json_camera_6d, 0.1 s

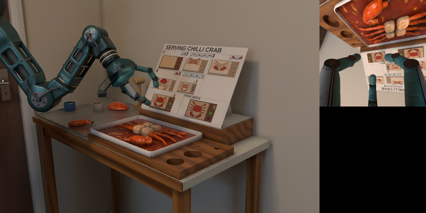R -43 -40 1101, 67 58 46, -4 -59 81, 67, tips 0 -42 152, 36 21 152, -36 21 152. Base. Camera 434, -2 -97 -25
{"arm": {"position": [-0.043, -0.040, 1.101], "rotation": [-0.741, 0.563, 0.367, -0.044, -0.586, 0.809], "gripper": 0.067, "thumb": [0.000, -0.042, 0.152], "index": [0.036, 0.021, 0.152], "middle": [-0.036, 0.021, 0.152]}, "base": [0.000, 0.000, 0.000]}

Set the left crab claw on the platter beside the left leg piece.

{"arm": {"position": [-0.065, -0.049, 1.122], "rotation": [-0.715, 0.524, 0.462, -0.046, -0.695, 0.718], "gripper": 0.083, "thumb": [0.000, -0.050, 0.152], "index": [0.043, 0.025, 0.152], "middle": [-0.044, 0.025, 0.152]}, "base": [0.000, 0.000, 0.000]}
